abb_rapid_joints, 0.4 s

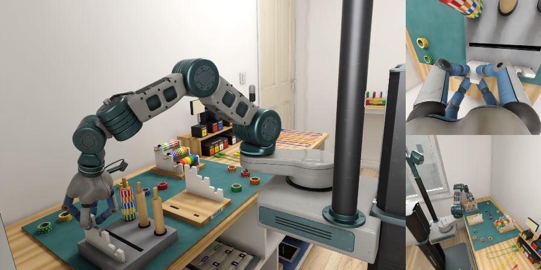R joints -16 -55 44 75 30 51 -89, 490 478 905, 34 0 -94, -67 70 -24, 25, tips 0 -24 155, 21 0 154, 0 21 154, -19 0 154. Torso joints 578. Base. Camera -181 799 1294, 61 -75 -26, -78 -62 -7
MoveAbsJ [-16.5,-55.1,44.0,74.7,30.4,50.8,-89.3], vmax, fine, tool0;
g_MoveTo 25.1;
Set_thumb [0.0,-23.6,155.1];
Set_index [20.6,0.0,154.3];
Set_middle [0.0,20.5,154.1];
Set_ring [-18.9,0.0,153.6];
Set_torso [577.5];
Set_base [0.0,0.0,0.0];

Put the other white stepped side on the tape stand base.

MoveAbsJ [-16.1,-55.5,44.7,74.9,29.9,50.0,-88.6], vmax, fine, tool0;
g_MoveTo 40.2;
Set_thumb [0.0,-29.0,157.3];
Set_index [29.4,0.0,157.3];
Set_middle [0.0,29.6,157.6];
Set_ring [-29.3,0.0,157.6];
Set_base [-0.1,0.0,0.0];
